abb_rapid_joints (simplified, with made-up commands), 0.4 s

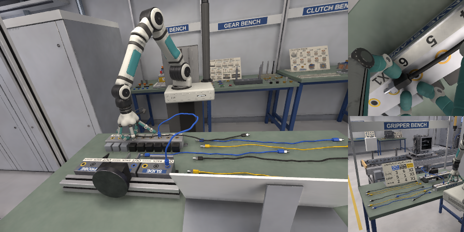R joints 33 27 116 0 37 -26, 455 -254 47, 0 0 -100, 99 -13 0, 32, tips 0 -24 133, 113 -37 129, 14 19 133, -14 20 133, -111 -36 131. Torso joints 659. Base. Camera 1152 87 473, -90 -14 -41, -10 99 -11
MoveAbsJ [32.8,27.5,116.0,0.0,36.7,-25.6], v10, fine, tool0;
g_MoveTo 32.3;
Set_thumb [0.0,-24.2,132.7];
Set_index [113.2,-36.9,128.8];
Set_middle [14.1,19.5,132.8];
Set_ring [-14.3,19.6,132.6];
Set_little [-110.6,-35.8,131.3];
Set_torso [658.8];
Set_base [0.0,0.0,0.0];

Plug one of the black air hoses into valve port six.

MoveAbsJ [33.2,27.5,116.5,0.0,36.1,-26.0], v20, fine, tool0;
g_MoveTo 30.4;
Set_thumb [0.0,-22.2,132.7];
Set_index [112.8,-36.9,129.2];
Set_middle [13.1,18.0,132.7];
Set_ring [-13.3,18.1,132.6];
Set_little [-112.9,-36.9,128.9];
